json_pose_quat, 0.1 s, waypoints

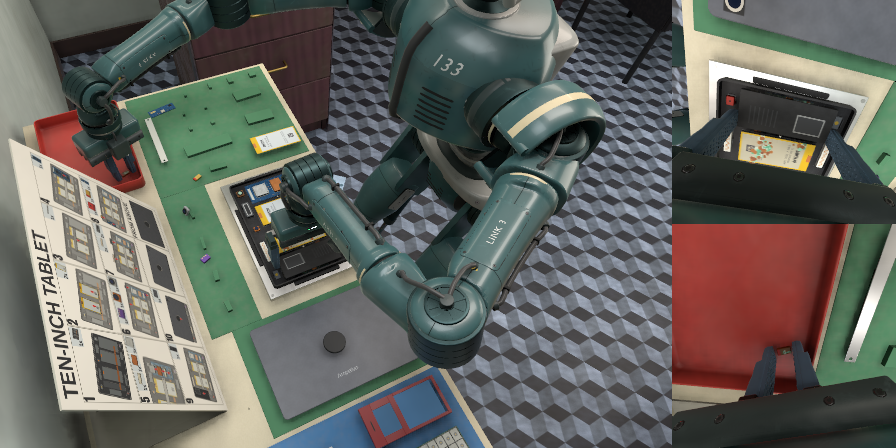R 620 -230 868, 0 0 -100, -94 -35 0, 22. L 362 94 883, 0 0 -100, 100 1 0, 109. Base. Camera 557 536 1693, -28 -48 -83, -90 43 5
{"right": {"position": [0.620, -0.230, 0.868], "rotation": [0.001, -0.821, 0.571, -0.001], "gripper": 0.022}, "left": {"position": [0.362, 0.094, 0.883], "rotation": [0.003, 0.705, 0.709, 0.000], "gripper": 0.109}, "base": [0.000, 0.000, 0.000]}

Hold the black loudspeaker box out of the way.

{"right": {"position": [0.620, -0.229, 0.868], "rotation": [0.001, -0.818, 0.575, -0.001]}, "left": {"rotation": [0.007, 0.705, 0.709, 0.005], "gripper": 0.100}}
